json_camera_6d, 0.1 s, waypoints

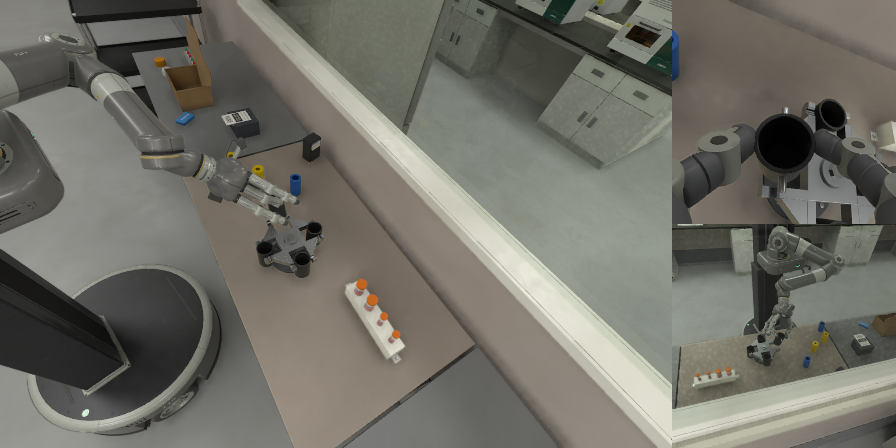R -174 -75 822, 69 28 67, 53 43 -73, 39, tips 0 -32 176, 30 95 176, 0 30 178, -30 94 177. Camera 788, 11 -60 -79
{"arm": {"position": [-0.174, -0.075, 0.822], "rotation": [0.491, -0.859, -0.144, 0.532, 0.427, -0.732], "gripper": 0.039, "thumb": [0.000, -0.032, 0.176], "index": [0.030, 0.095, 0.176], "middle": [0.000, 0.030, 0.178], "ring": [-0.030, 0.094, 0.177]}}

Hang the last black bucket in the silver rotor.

{"arm": {"position": [-0.174, -0.075, 0.822], "rotation": [0.491, -0.859, -0.144, 0.532, 0.426, -0.732], "gripper": 0.025, "thumb": [0.000, -0.019, 0.172], "index": [0.030, 0.095, 0.176], "middle": [0.000, 0.011, 0.172], "ring": [-0.030, 0.094, 0.177]}}
